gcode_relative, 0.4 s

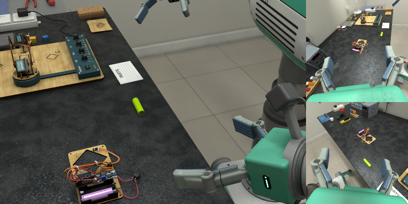R 379 -80 1007, 38 78 -50, 77 -57 -30, 116. L 431 423 1030, 53 -76 -38, -81 -58 3, 116. Base. Camera 580 760 1371, -17 -79 -59, -98 21 0

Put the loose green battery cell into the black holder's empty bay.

T1 G91 G1 X1.6 Y2.1 Z-0.1 A-0.1 B0.1 C0.0 S116.0
T2 G91 G1 X1.4 Y2.2 Z-1.5 A-0.1 B0.1 C0.0 S116.0
M100 (base) 29.8 9.1 -0.1
